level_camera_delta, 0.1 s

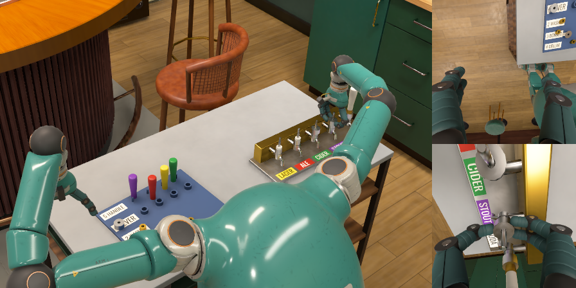R 454 1247 1715, 0 100 0, -52 0 85, 24, tips 0 -23 130, 12 17 131, -12 19 131. L -323 1028 992, 1 100 0, 87 -1 50, 126, tips 0 75 145, 12 -74 147, -12 -74 147. Base. Camera 1335, 2 62 78, 100 -4 0

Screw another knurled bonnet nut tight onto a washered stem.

R502499500500501500485t500503499i500498499m500497499 L500500500 B500500500
